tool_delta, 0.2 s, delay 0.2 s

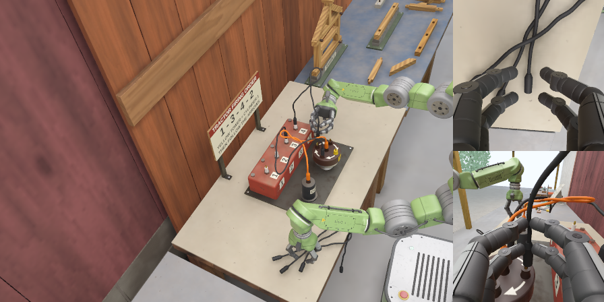R 176 1240 1229, -39 -2 -92, -92 -8 39, 1, tips 19 -7 148, 18 9 148, -18 11 146, -18 -12 146. L 51 1369 741, 0 100 0, 89 0 -45, 26, tips 19 21 147, 18 -21 147, -18 -21 147, -18 21 147. Base. Camera 1423, -12 73 68, 99 16 0

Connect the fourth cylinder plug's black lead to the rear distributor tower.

R498499517499500500499t500530480i500457469m500464475r500537476 L500500500500500500501t500501500i500500500m500500500r500500500 B500500500
